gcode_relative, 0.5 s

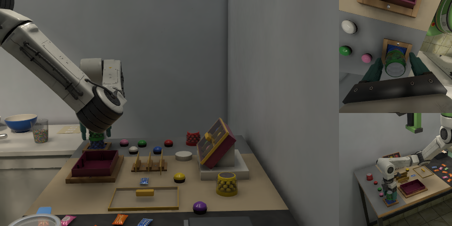R 498 336 54, 0 0 -100, -93 -37 0, 74. Base. Camera 763 -892 403, -1 97 -22, 100 0 -3

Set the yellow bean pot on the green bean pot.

G91 G1 X-0.1 Y0.0 Z46.1 A0.6 B0.0 C4.6 S73.7
